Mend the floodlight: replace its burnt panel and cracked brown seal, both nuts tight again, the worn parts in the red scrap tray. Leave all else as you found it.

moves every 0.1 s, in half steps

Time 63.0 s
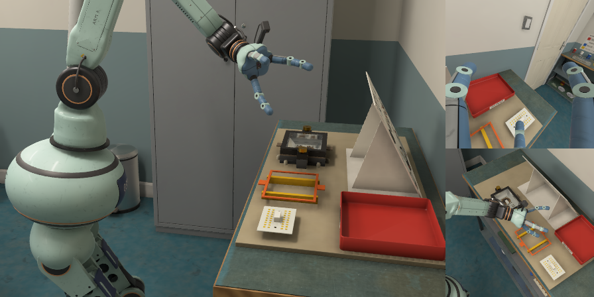C520 R534570564554526420417529453142t500418647i571541647m429541647e435496615

hold
B503498495
B512491484
B523483469
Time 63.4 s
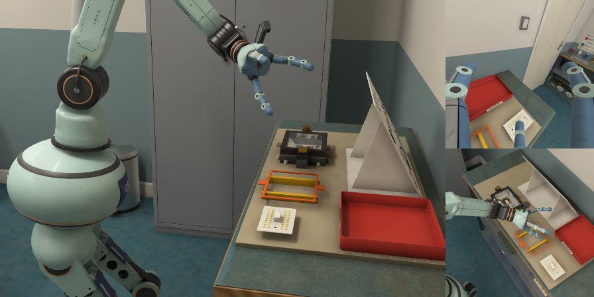C520 R534570559552525418415529455142t500418647i571541647m429541647e437496613

B532475455
B539469445
B542467441
B541467442
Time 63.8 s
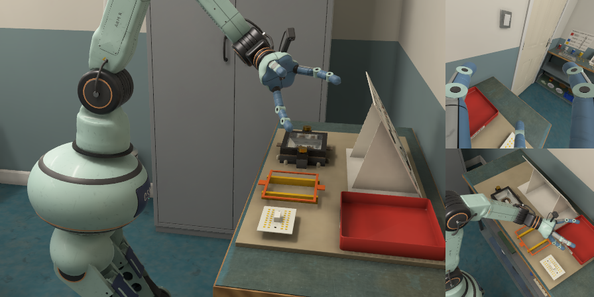C520 R543570526538526411409529470142t500418647i571541647m429541647e453496598

B537471447
B530477457
B520484470
B509492486
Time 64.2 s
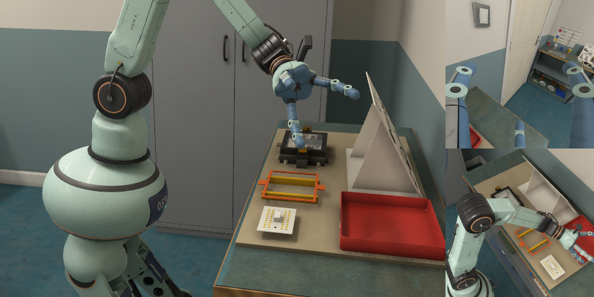C520 R544571502527526407406529481142t500418647i571541647m429541647e465496583

hold
hold
hold
hold
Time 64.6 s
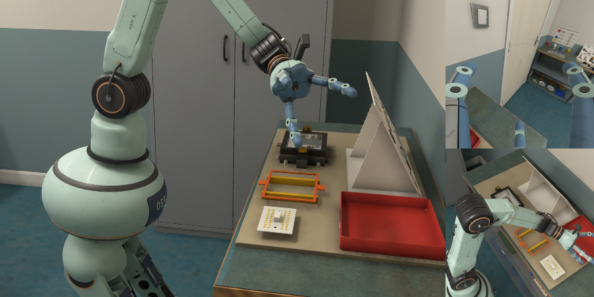C520 R543570503527526407406529481142t500418647i571541647m429541647e465496582

hold
hold
hold
R501504507507504490500t500509500i492495500m508495500
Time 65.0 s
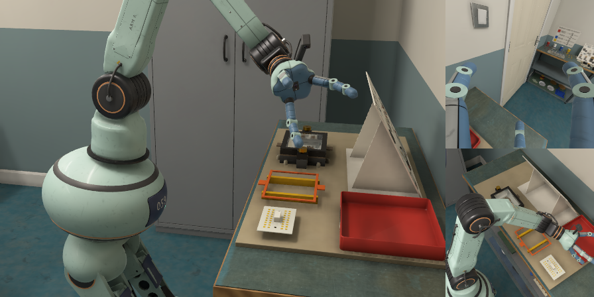C520 R543570503527526407406530481142t500419647i570541647m430541647e465496582

R503512517514508477500t500512500i490494500m510494500
R504522533524516459500t500511500i491495500m509495500
R507530547535524442500t500508499i491495499m509495499
R511536559545530432500t500506500i491495500m509495500
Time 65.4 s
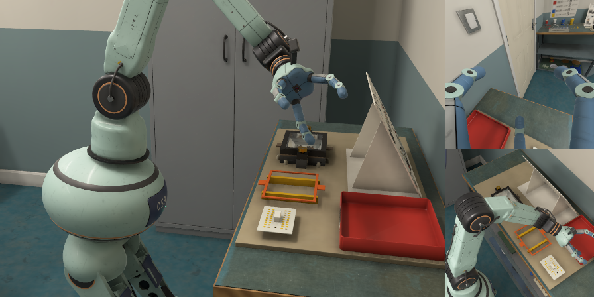C520 R545576511525536410422562504116t500433647i557533647m443533647e465496583

R513538566548534426500t500505500i491495500m509495500
R516538572548538426500t500506500i490494500m510494500
R516538575549542428500t500507500i490494500m510494500
R519538581551544429500t500508500i490494500m510494500
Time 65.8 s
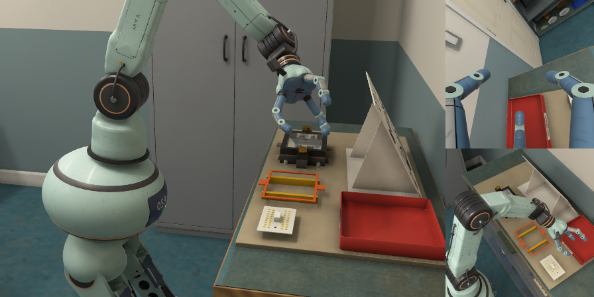C520 R548585528524554419473584548093t500441647i545526647m455526647e465496586

R520534582549546433500t500508500i490494500m510494500
R520534585551550438500t500508500i490494500m510494500
R521532589552554439500t500508500i489494500m511494500
R523530593552556439500t500508500i489494500m511494500
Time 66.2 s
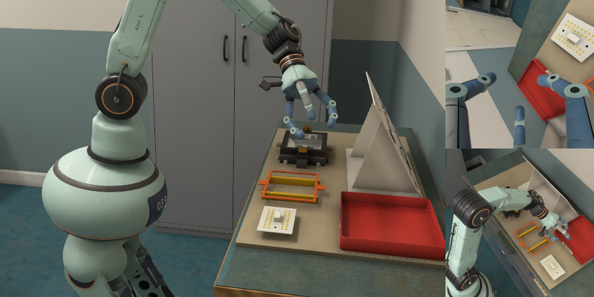C520 R552592547525570433534558574068t500451647i533519647m467519647e467496588

R521528598552558442500t500511500i489494500m511494500
R521526598552560448500t500512500i495497500m505497500
R524524600552564450500t500512500i496498500m504498500
R524520603552564456500t500512500
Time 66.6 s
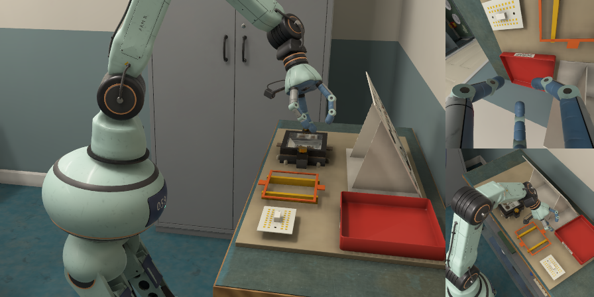C520 R557598569528581449581509558046t500466647i526515647m474515647e469497591

R523518602551562460500t500509497i486492494m514492494
R521516600549564465500t500504500i499499500m501499500
R521514600548564469500
R520512602548566472500t500500501
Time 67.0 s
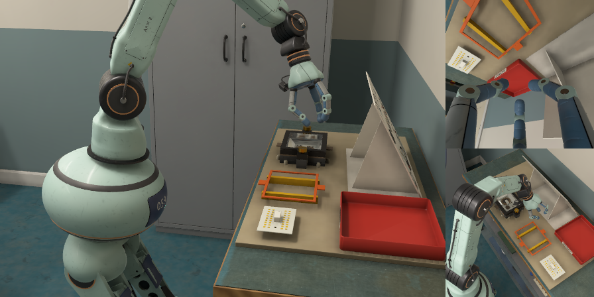C520 R562601592529589466596472510038t500471647i522513646m478513646e472498595

R520512605548566474500
R520512605547566479500i501501500m499501500
R520508605545566483500
R519508603544566487500
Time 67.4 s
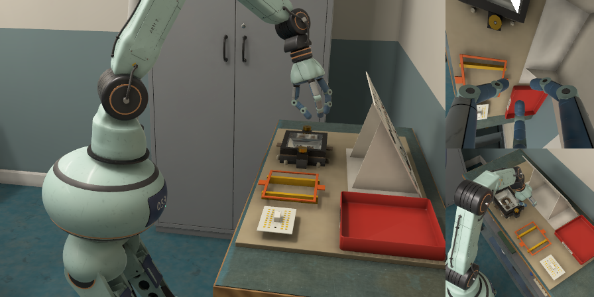C520 R566604616530594481581465453040t500472646i524514647m476514647e476501599

R517508602542564489500
R517510605542566491500
R514510605541566496500
R514510605538564499500
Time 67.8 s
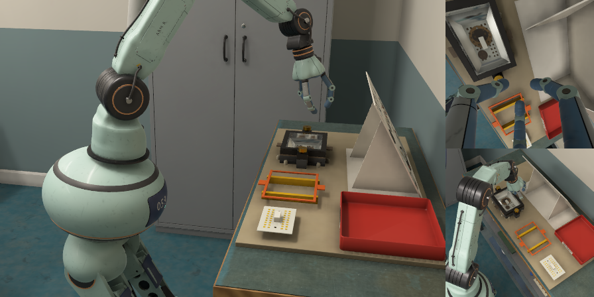C520 R569606639529596495544483412040t500472646i524514647m476514647e482505606

R513512606537564500500
R513516603534562506500
R512520605533564507500
R510524603528562508500
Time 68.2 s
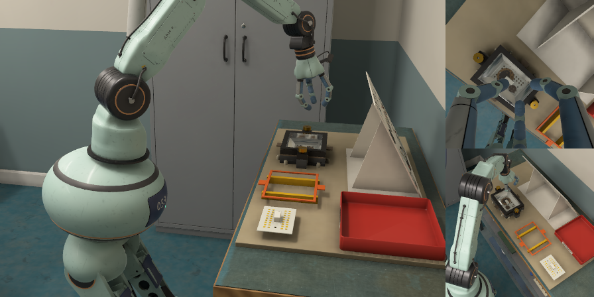C520 R572609662525597505497506400040t500472646i524514647m476514647e488511615

R509530605525562511500
R506538599520558517500
R504548595514556520500
R502558581503548523500
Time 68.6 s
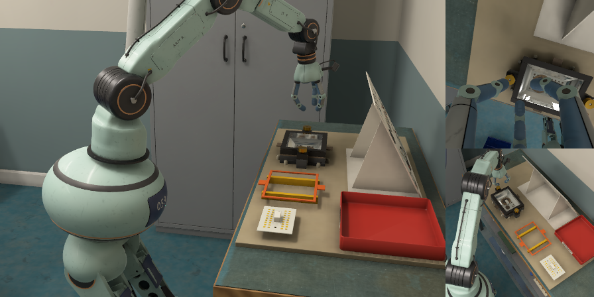C520 R572618683515599507454514412040t500472646i524514647m476514647e497524627

R496564561494538525500
R492556537492522523500
R492538514493508516500
R496518501496502510500
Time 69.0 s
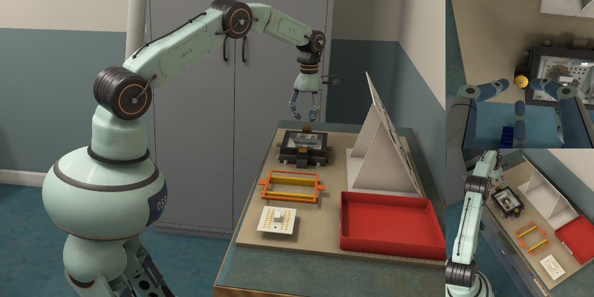C520 R570629690501600500441501419040t500472646i524514647m476514647e504542638

hold
R500500500500500500500
hold
R500500500
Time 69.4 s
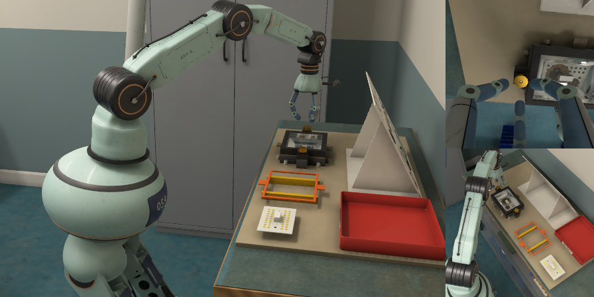C520 R570629690500600500441500420040t500472646i524514647m476514647e504543638

R500508497
R501516496
R504526496
R503532497
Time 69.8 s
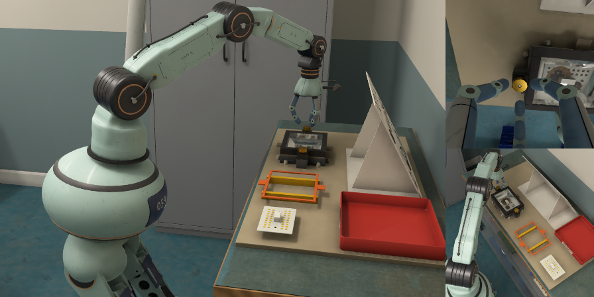C520 R571633689500600500441500420040t500472646i524514647m476514647e505544638

R501526499
R500518500
R500510500
hold
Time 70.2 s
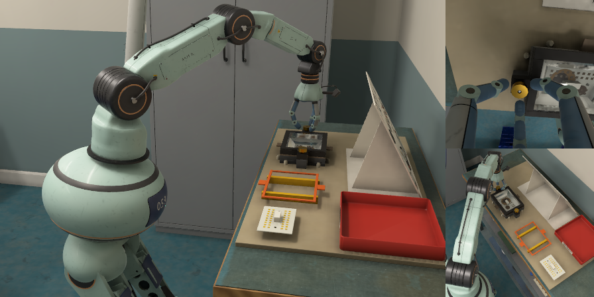C520 R571637689500600500441500420040t500472646i524514647m476514647e506546638

hold
Rt500504500i496497500m504497500
hold
Rt500504500i496497500m504497500
Rt500504500i495498500m505497500
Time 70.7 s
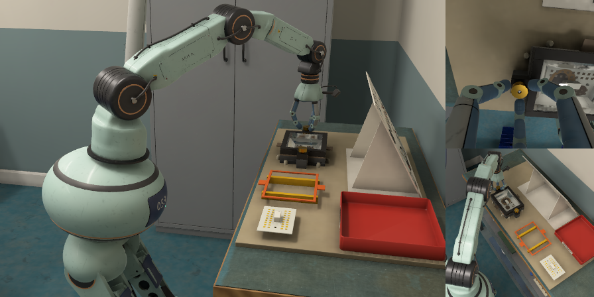C520 R571637689500600500441500420031t500476646i520511647m480511647e506546638

Rt500504500i495498500m505498500
Rt500504500i495498500m505498500
Rt500504501i499500500m501500500
Rt500504499i493496497m507496497
Rt500512494i483490490m517490490
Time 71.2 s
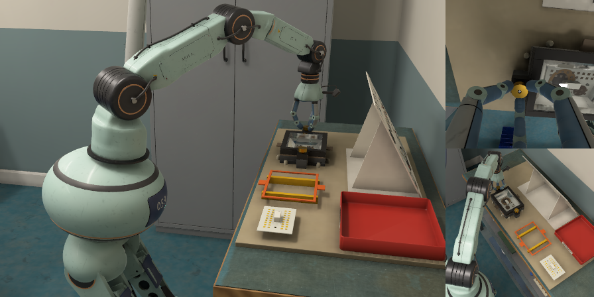C520 R571636689500600500441500420025t500480647i517510647m482510647e506546638

Rt500519489i474485483m526485483
Rt500520489i473485482m526484482
Rm526485483
Ri474486483
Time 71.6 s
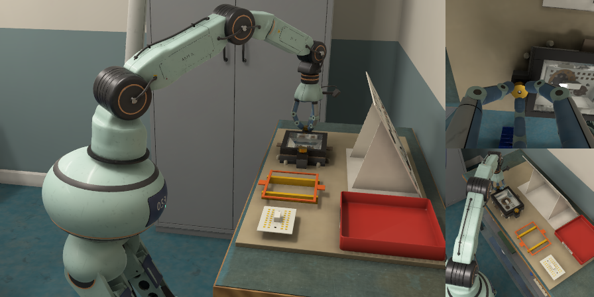C520 R571637689500600500441500419021t500481646i516509646m484509646e506546638

hold
hold
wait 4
R500498500500454500500
R500498500499408499500
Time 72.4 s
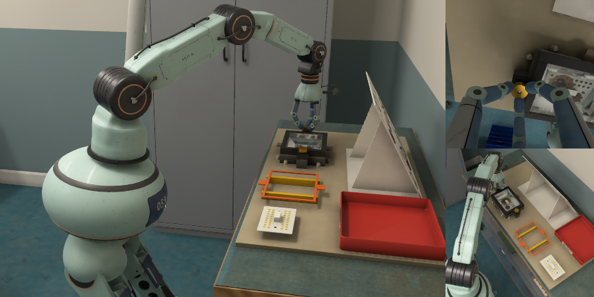C520 R571637689500600500461500408021t500481646i515510646m483508646e506546638

R499498501499394499500
R497498500500392500500i476484484m527487483
R497498500500390500500
R499498499500390500500
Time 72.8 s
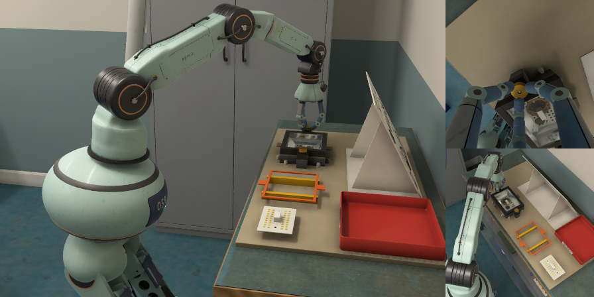C520 R571637689501600500540500408021t500481646i515510646m483509646e506546638

R499498499499390499500
R499498499499390499500
R499498499500390500500
R499498499500390500500
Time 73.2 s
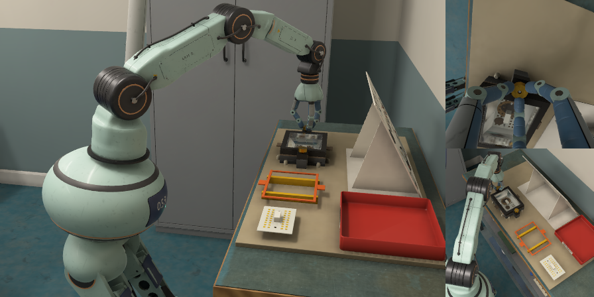C520 R571637689501600500591500458021t500481646i515510646m484509646e506545638

R499498499499390499500i476484483m527487483
R499498499499392499500
R500498500497392500500
R500498500497392500500
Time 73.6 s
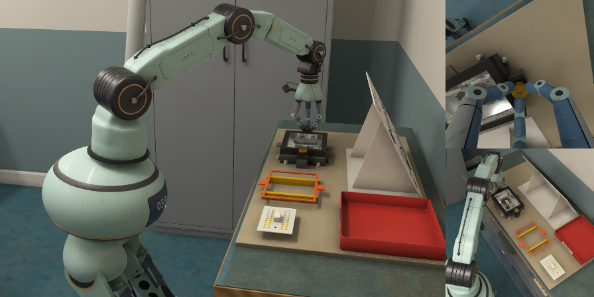C520 R571637689501600500588499547021t500482646i515510646m484509646e506545638

R499498499500390500500
R499498499500392500500
R500498500499392499500
R500498500499392499500
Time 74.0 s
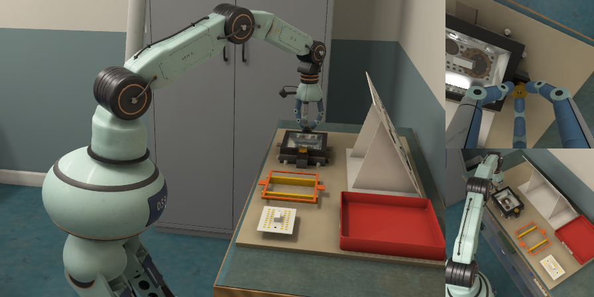C520 R571637689501600500526500597021t500481646i515510646m484509646e506545638

R500498500499390499500
R500498500499388499500
R500498500499390499500
R500498500499390499500
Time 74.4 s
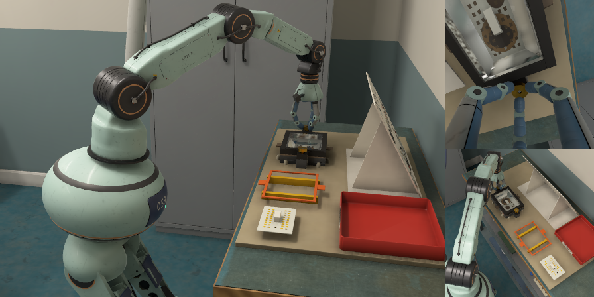C520 R571637689501600500447500585021t500481646i515510646m484509646e505545638

R500498500499390499500
R500498500499390499500
R500498500500392500500
R500498500500392500500
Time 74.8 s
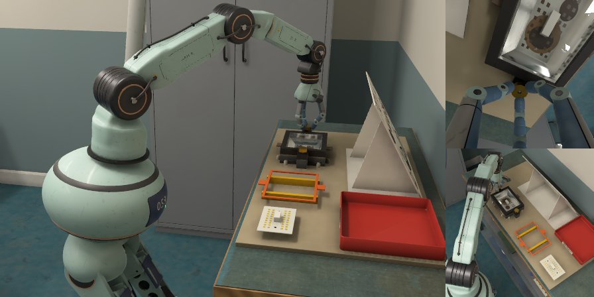C520 R571636689500600501402500518021t500481646i515510646m484509646e506545638

R500498500499392499500
R500498500499398499500t500514493i481487488m521491488
R500498500499436499500t500505498i493495497m508497497
R500498500500476500500t500499500i501500500m499500500
